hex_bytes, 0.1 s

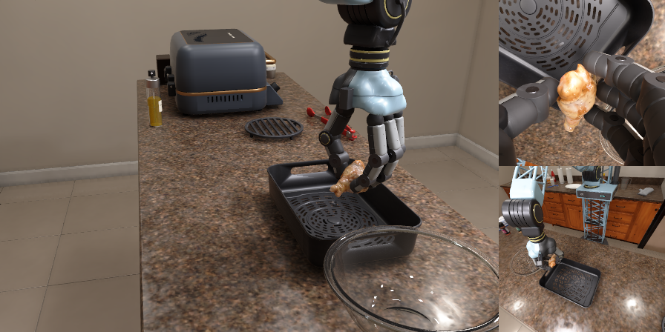R 184 339 730, 0 100 -6, 72 -4 -69, 33, tips 0 -33 176, 30 10 179, 0 24 178, -30 14 179. Camera 1418, 0 41 91, 100 0 0

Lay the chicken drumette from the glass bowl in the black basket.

88B72D896800800800E09800800800800800800800800800800800800
